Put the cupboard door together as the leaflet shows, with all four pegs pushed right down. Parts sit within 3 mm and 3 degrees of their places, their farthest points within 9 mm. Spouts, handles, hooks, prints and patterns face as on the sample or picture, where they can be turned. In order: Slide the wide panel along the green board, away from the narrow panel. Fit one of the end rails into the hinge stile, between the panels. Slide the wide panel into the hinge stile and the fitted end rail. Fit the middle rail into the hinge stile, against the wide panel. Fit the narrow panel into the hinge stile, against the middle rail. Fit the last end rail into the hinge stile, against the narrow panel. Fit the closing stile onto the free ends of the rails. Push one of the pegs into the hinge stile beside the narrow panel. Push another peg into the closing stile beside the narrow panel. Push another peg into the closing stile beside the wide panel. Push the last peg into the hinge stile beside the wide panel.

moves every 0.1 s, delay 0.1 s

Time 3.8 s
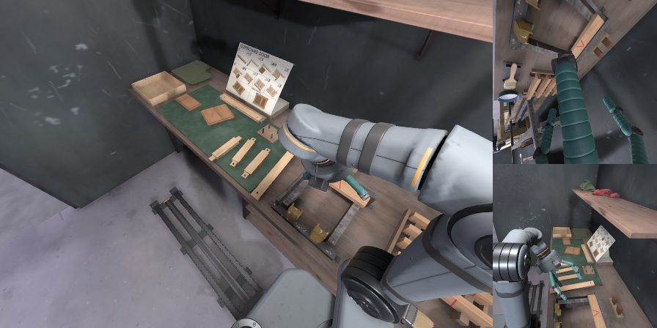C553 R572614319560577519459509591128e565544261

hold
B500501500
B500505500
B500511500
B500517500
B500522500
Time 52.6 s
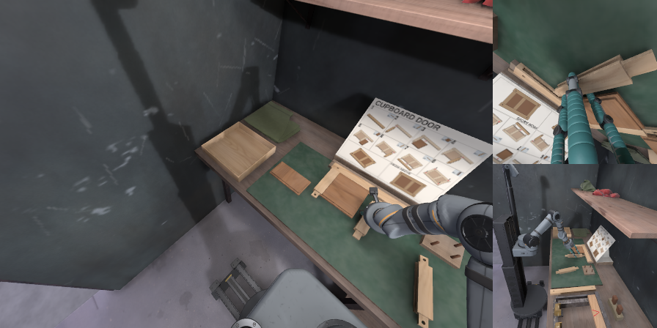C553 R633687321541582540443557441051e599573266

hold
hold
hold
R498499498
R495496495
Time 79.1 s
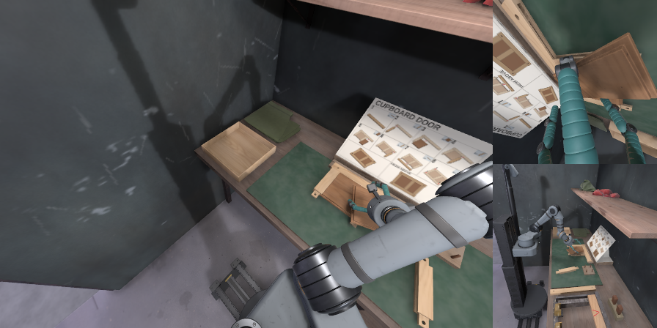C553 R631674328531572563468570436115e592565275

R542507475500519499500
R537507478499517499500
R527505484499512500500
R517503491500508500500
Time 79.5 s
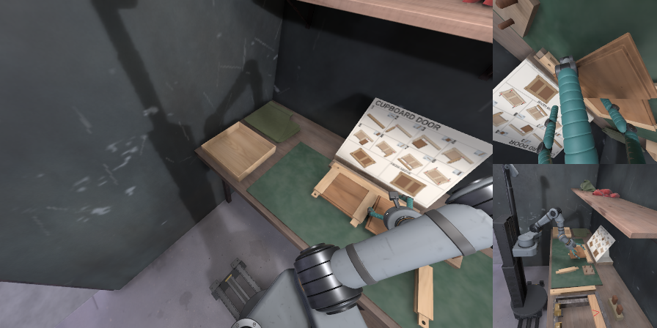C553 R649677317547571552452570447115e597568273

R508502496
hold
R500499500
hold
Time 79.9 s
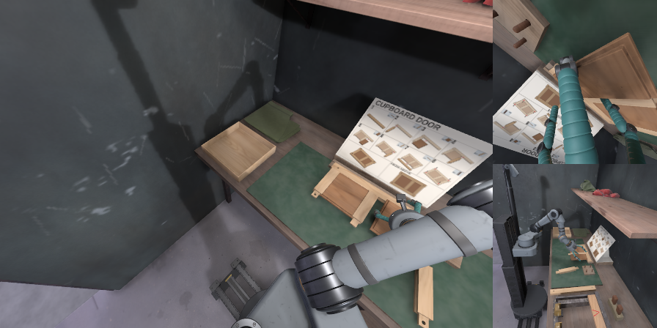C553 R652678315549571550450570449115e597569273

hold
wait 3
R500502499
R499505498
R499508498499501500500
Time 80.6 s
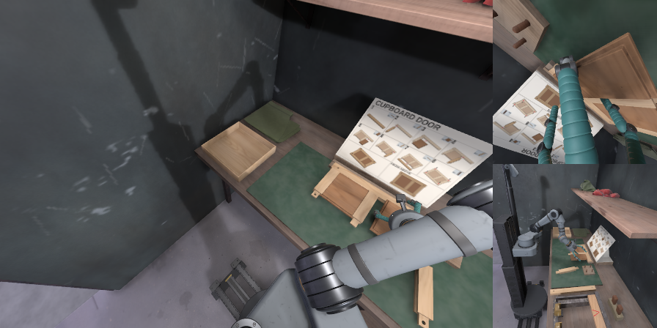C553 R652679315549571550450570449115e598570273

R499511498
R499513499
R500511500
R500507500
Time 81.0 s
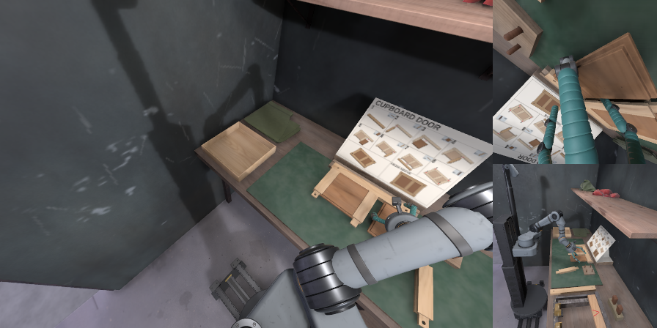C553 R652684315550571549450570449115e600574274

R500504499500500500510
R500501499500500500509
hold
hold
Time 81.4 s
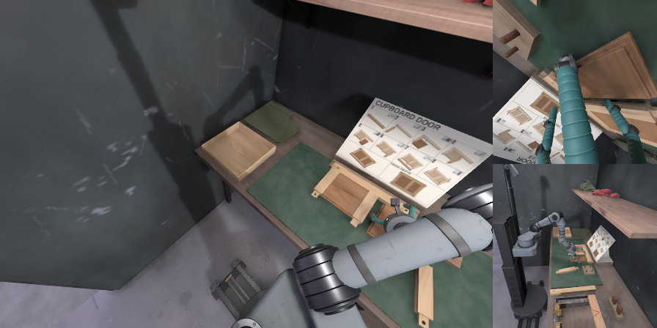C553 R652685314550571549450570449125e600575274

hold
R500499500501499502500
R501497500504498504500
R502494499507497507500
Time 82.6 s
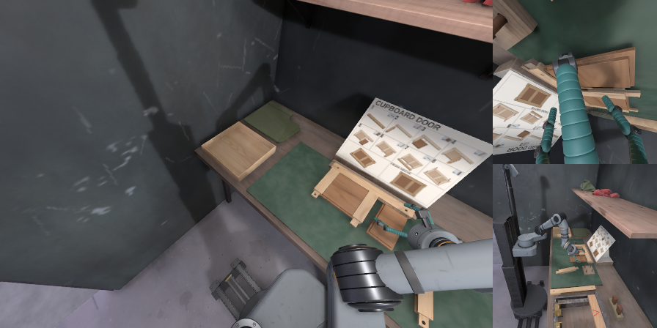C553 R648681311508572569458565436125e623572260

R491500492499476502500
R492501490499476500500
R492502489499476499500
R492503489499476498500
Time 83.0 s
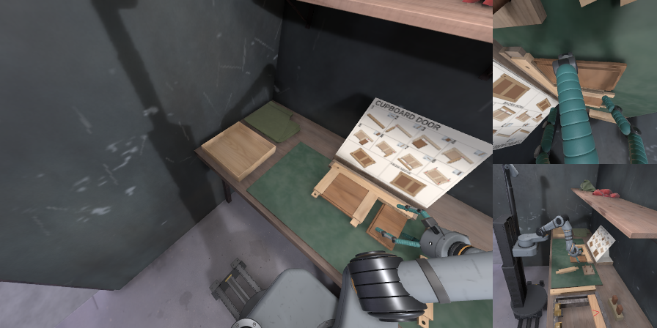C553 R645681307483574565483563424125e632573257

R493504489500477496500
R494506491501483492500
R495507495502489488500
R495507500503495487500
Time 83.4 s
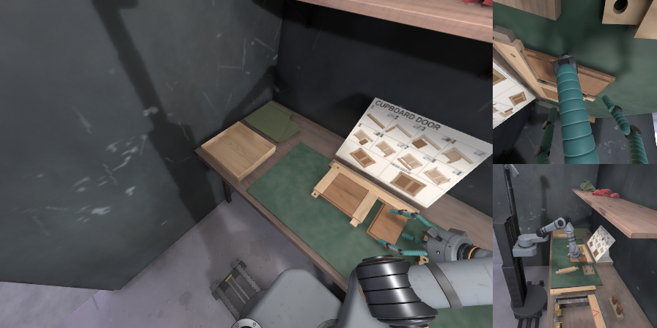C553 R642684303475576560511564424125e634575257

R496507502503499488500
R496505505502500492500
R495503508
R494502510500500499500
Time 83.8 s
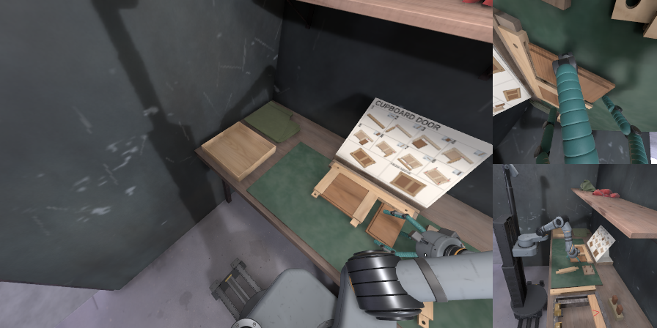C553 R641685305484577562521564426125e630574258

R494501510500500500500
R495500508
R497500504
R499500502
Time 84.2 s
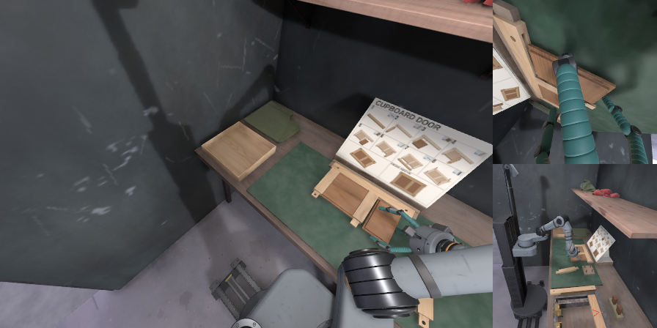C553 R638686308484577562521564426125e628574261

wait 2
R500500501
R500500502
R500500504
R500500505
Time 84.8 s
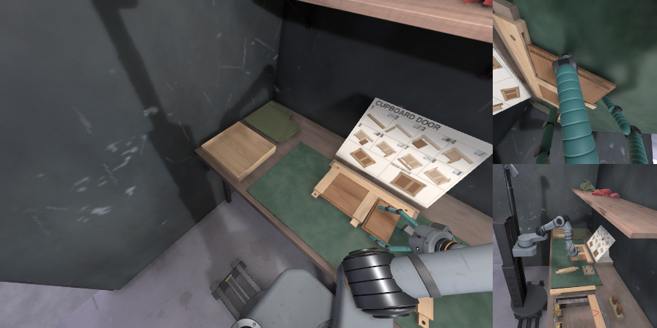C553 R638686309484577562520564426125e628574262

R500500506
R500500506
R500500505
R500500504
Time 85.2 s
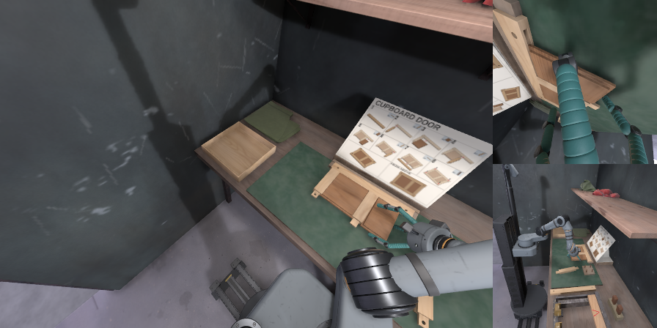C553 R638686311484577562521564426125e628575263

R500500503
hold
hold
hold
R500498499
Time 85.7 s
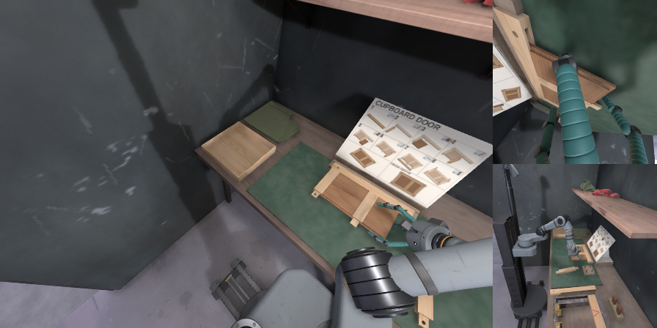C553 R638686312484577562520564426125e627575264

R500494498
R500486496500501500500
R501480493500502500491
R504478484499506500500
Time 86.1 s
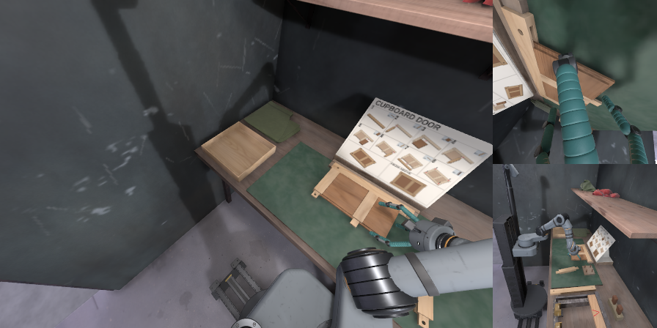C553 R639680310485577562519564426123e624570262

R508479473498511500479
R512485461498517500500
R515491452499521499480
R515496449500522499500
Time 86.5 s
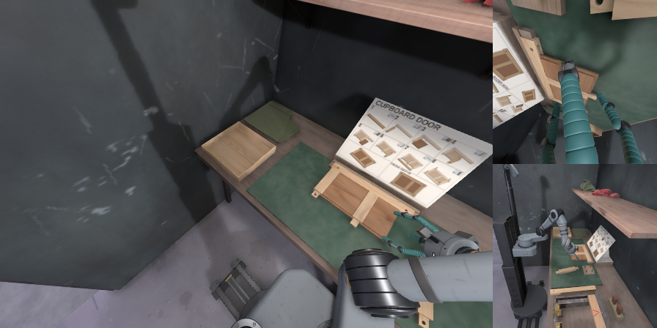C553 R643673294502578562501562422098e618562251

R515500449501523500477
R515503450502522500500
R515506451503521499483
R514508455503519499500
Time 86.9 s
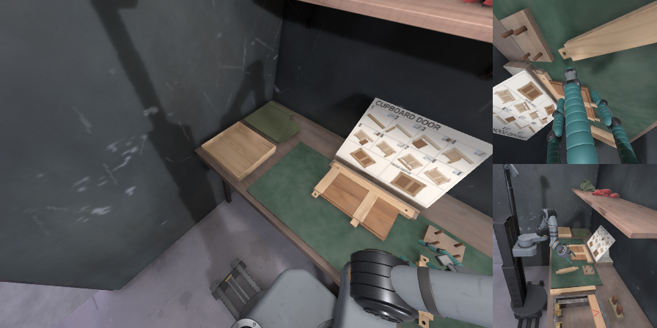C553 R650674272524576561476565428072e615562235

R511509462503516500490
R508507472503512500500
R506505483502508499500
R503503492
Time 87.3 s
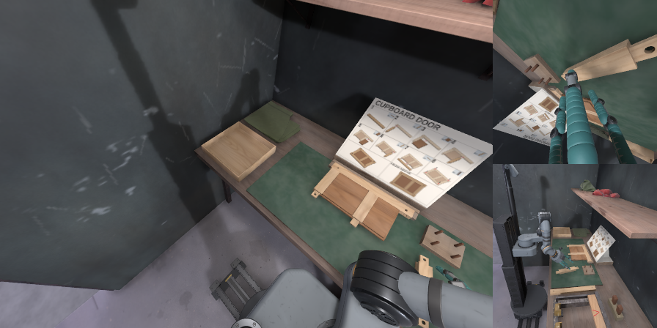C553 R653677259536573559464569437062e615566224

hold
hold
hold
R499503500
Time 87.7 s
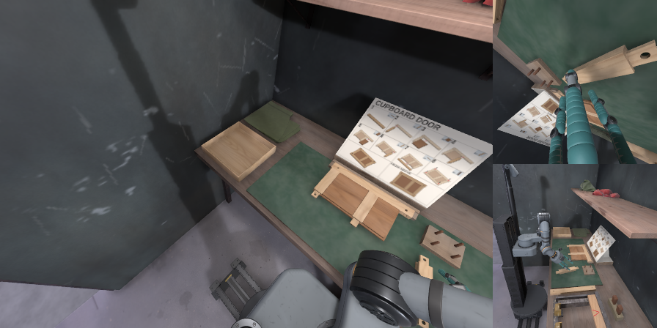C553 R654677258536573558463569437062e615566223

R499507500500500501500
R500511500
R501513500
R500514499
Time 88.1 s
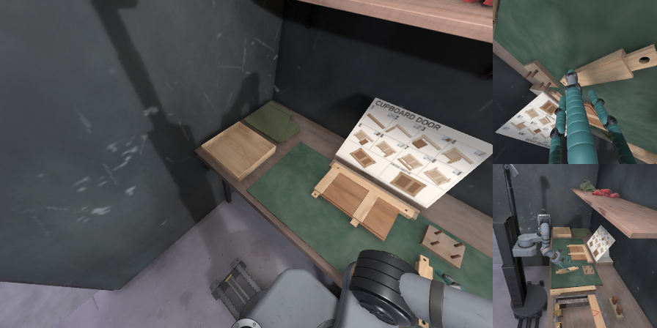C553 R654682258536573559463569437062e618570222

R499513499
R500509500
R500505500500500500477
R500503500
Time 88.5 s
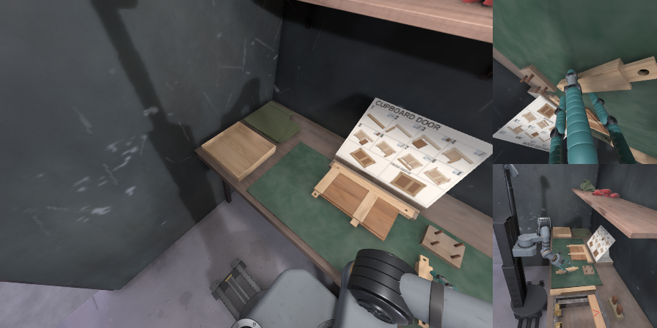C553 R653686258535573559463569437061e619574221

R500501500
hold
hold
hold
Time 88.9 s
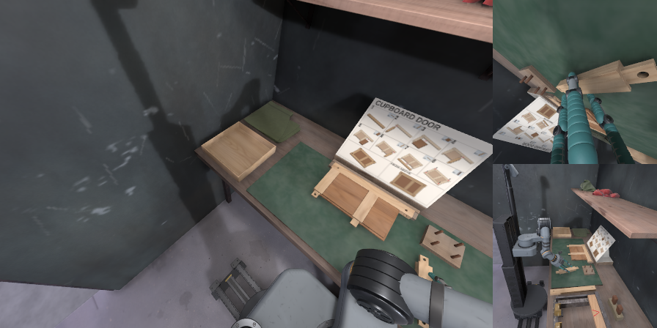C553 R654686258535573559463569437049e619574220

hold
hold
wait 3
R500497500
R500494500
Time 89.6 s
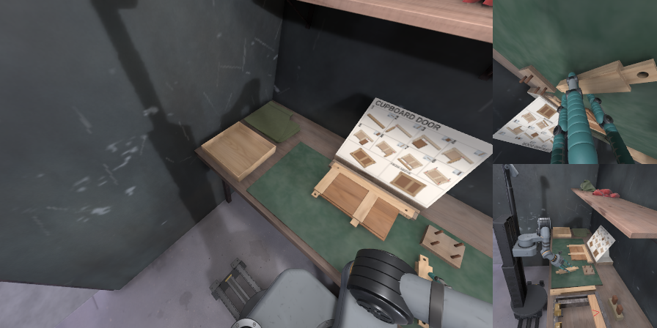C553 R654686258536573559463569437048e619574221

R500486501
R500479503500501500500
R500476513500502500500
R500478524500504500500
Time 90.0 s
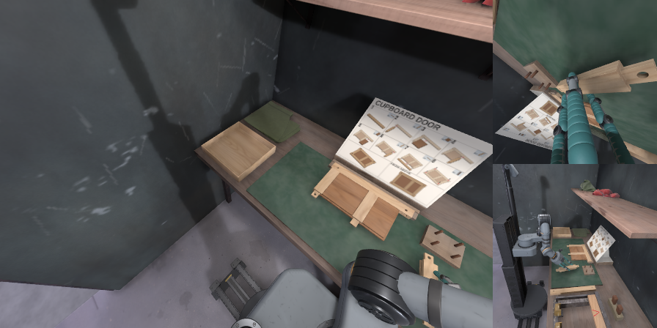C553 R654678261536573558462568438048e615566226

R501486536500507500500e479489539
R501494545500508500500e478498545
R501502547500509499500e479503545
R501508545500509499500
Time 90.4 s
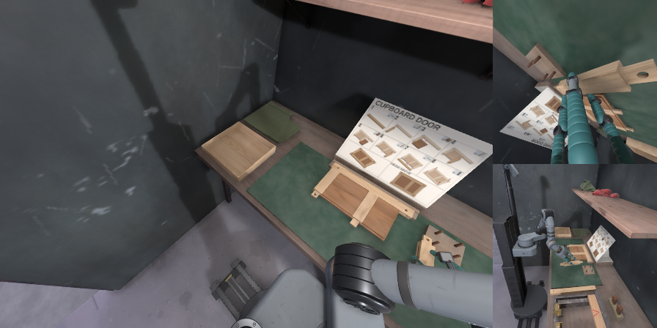C553 R654674278543573553455568443048e607564244

R501510542500508500500
R501509536500507500500
R501507526500505499500
R500504516500503499500
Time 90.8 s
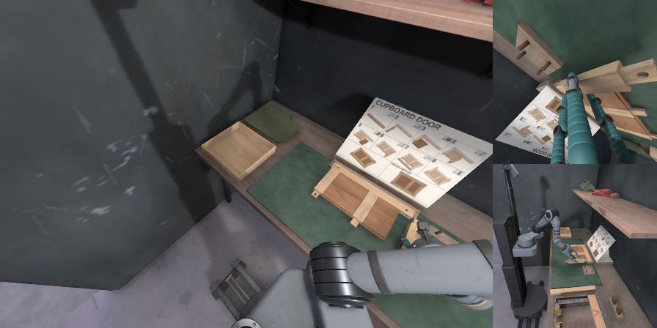C553 R655678294548573549450569448048e603567258

R500502507
hold
hold
R500500500
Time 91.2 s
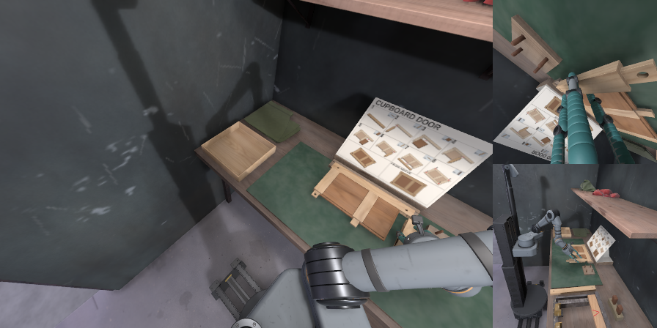C553 R655678296549572549449569448048e603568260

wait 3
R500502500
R500505500
R500509500
R500512499
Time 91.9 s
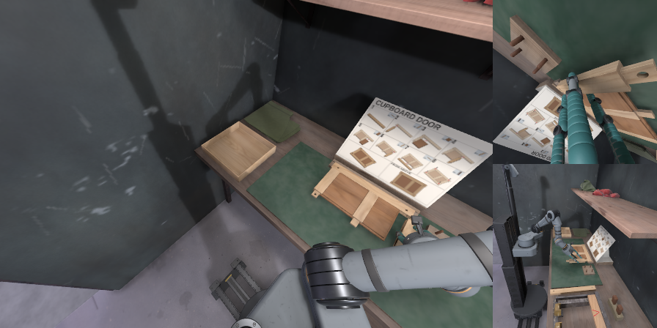C553 R655680296549572549449569448048e604570260

R500512499500501500500
R500511500
R500508500
R500504500500500500510
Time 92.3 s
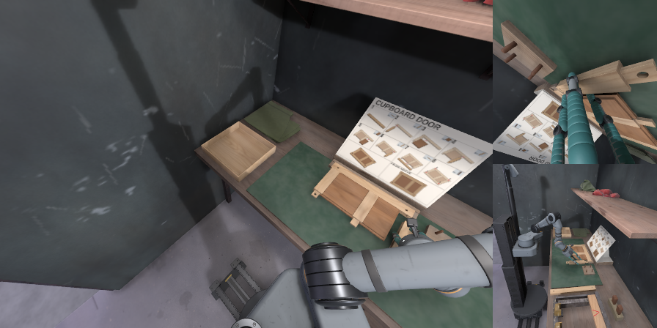C553 R655685296549572548449569449048e606574260

hold
hold
hold
hold
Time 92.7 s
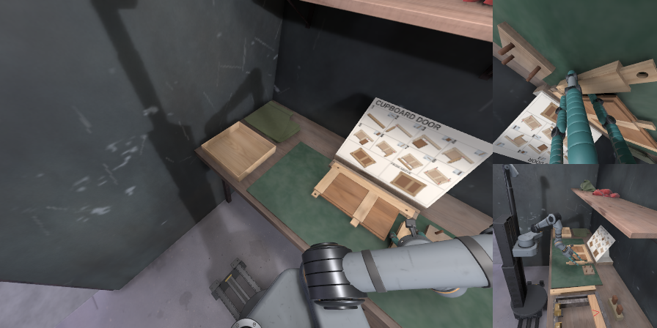C553 R655686296549572548449569449059e606575260

hold
R498498498
R496496496
R491493492
R487492487
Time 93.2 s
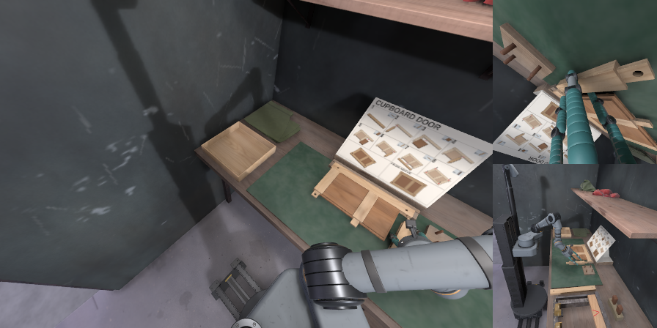C553 R654685295549572548449569449059e606574260

R483494482
R479497479
R477498477
R476500477
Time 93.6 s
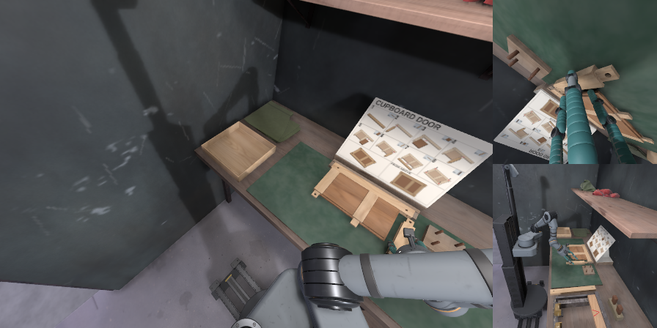C553 R644682285550572548449569449059e601570251

R479503479e487501479
R483505483500499500495e488503482
R488507489
R495509494499500501486
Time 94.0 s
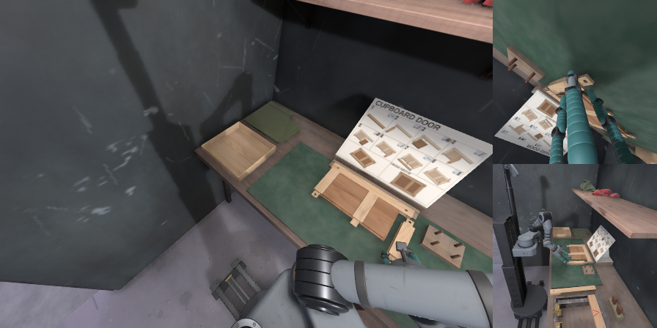C553 R637684278550572549450570449054e597572243

R498508497
R499505498500500500488
R499502499
R499501500500500500481
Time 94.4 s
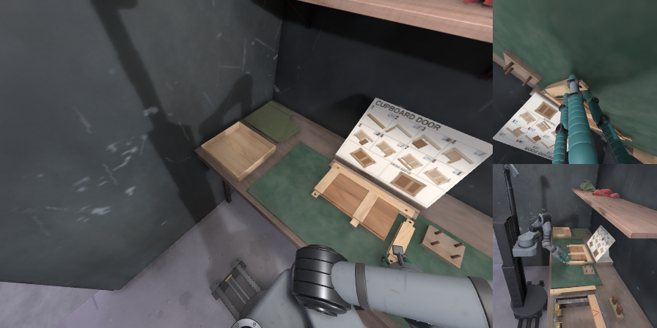C553 R636687277549572549449569449038e598574242

R500501500
hold
hold
hold
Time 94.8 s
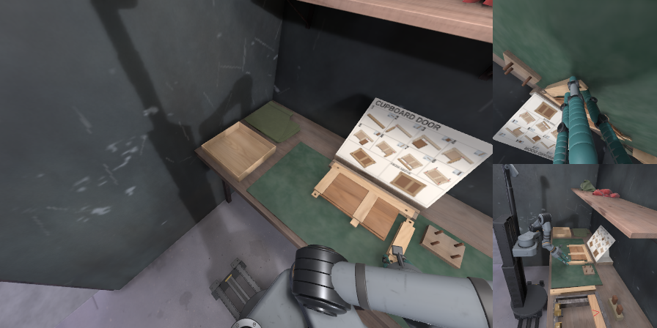C553 R635687277549572549449569448031e598574241

hold
hold
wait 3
R499500502
R497500503
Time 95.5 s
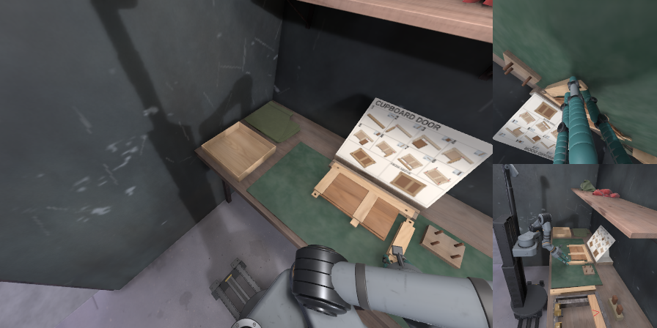C553 R635687277549572549449569448031e598574241

R494500506
R492500507
R492500509
R494500509
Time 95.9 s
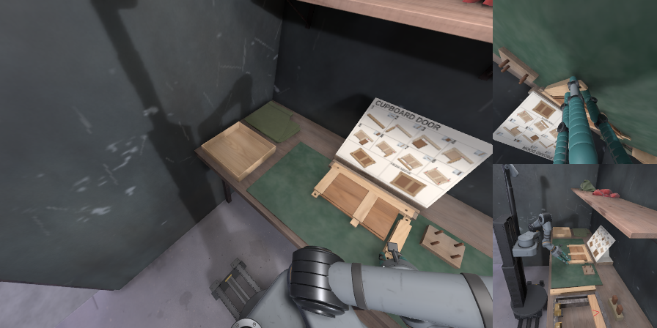C553 R632687280549572548449569449031e597574244

R496500508
R498500506
R499500504
R500500502
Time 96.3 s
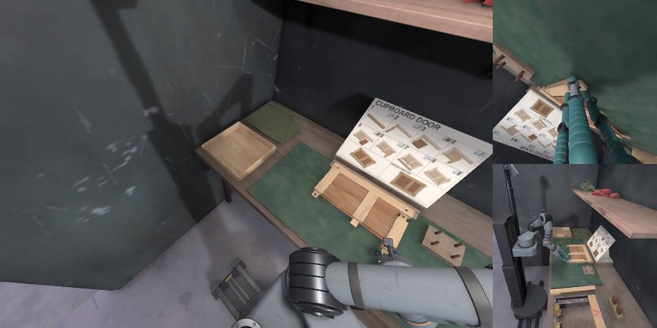C553 R631687283549572548449569449031e596574247

R500500501
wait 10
R500500501
hold
R500500502
R501500503
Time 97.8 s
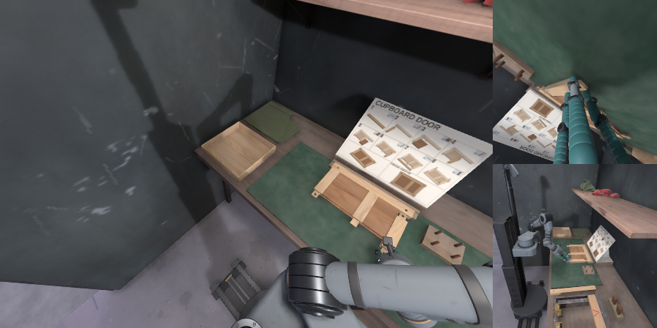C553 R631687283549572549449569449031e596574248

R503500504
R504500503
R505500504
R506500505501500499500
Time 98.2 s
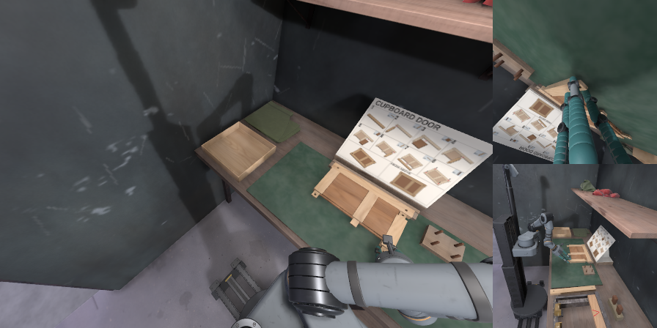C553 R632687285549573548449569448031e597574249

R506500505
R505500504
R505500504
hold
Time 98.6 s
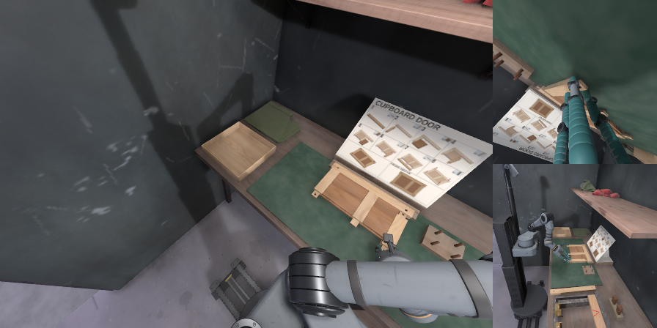C553 R633687286549573548449569448031e597574250

hold
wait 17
R503500502
R502500501
R502500500
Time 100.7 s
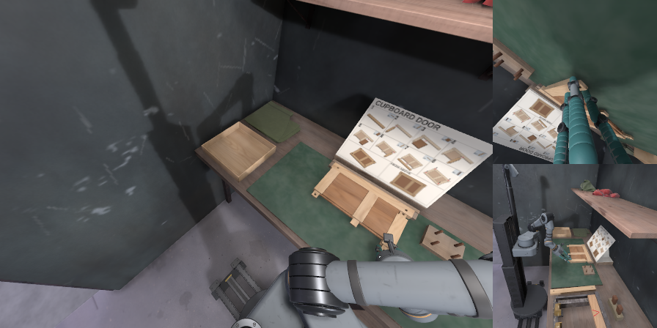C553 R633687286549573548449569448031e597574250

R501500500501500499510
hold
hold
hold
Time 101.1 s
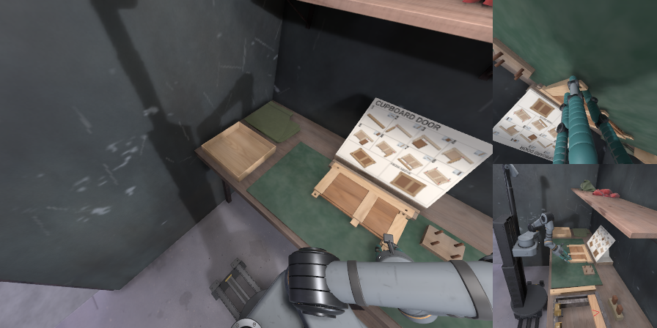C553 R633687285549572549449569449040e597575249

R500499499
R500493499
R500485500e486484502
R500479500498500501500e478478506
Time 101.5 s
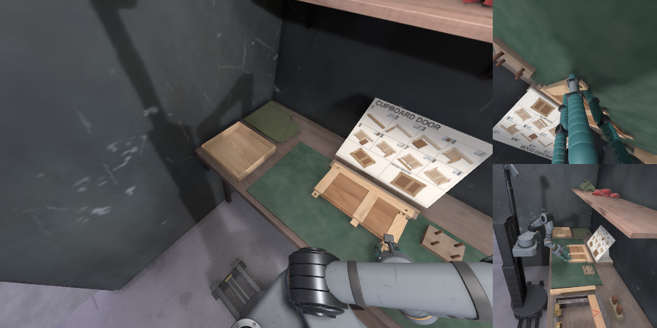C553 R633685285550572549449570449041e594571249

R500477500496499503507e475471509
R502484498493499507500e480474512
R504494497489499510511e488479517
R505499496487499511500e497483519
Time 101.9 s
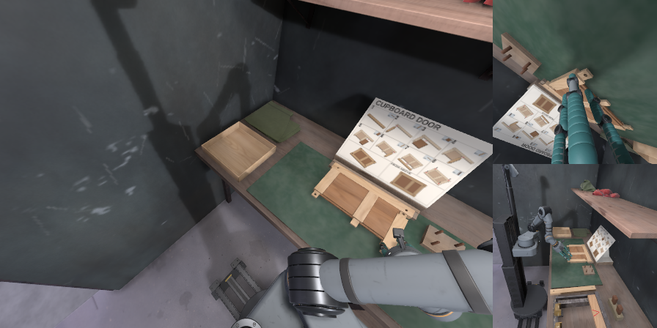C553 R634677285543579543445561443050e586560255

R505502495487499511506e507486518
R505503495488499511500e516488517
R505502496489499510500
R504502496491500507500
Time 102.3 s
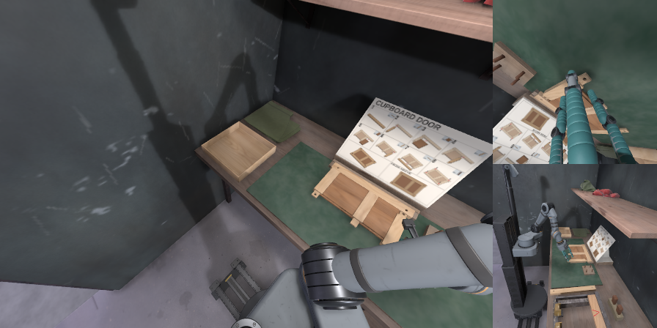C553 R636677283529592527438539432059e592555262

Re506499505
R499500500e495505501
Re490506500
R500500500500500500500e490505500
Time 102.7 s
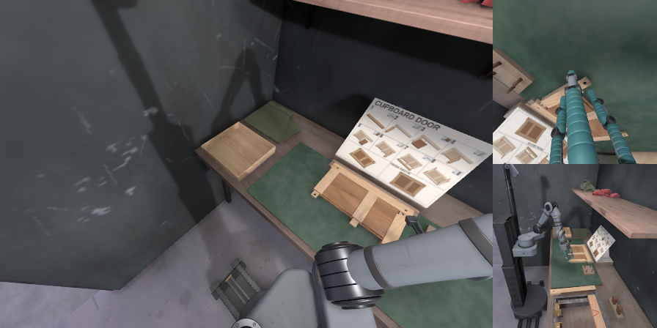C553 R637678282525594522437533430059e592556263

Re492504500
hold
R499500501
R499500501500500501505
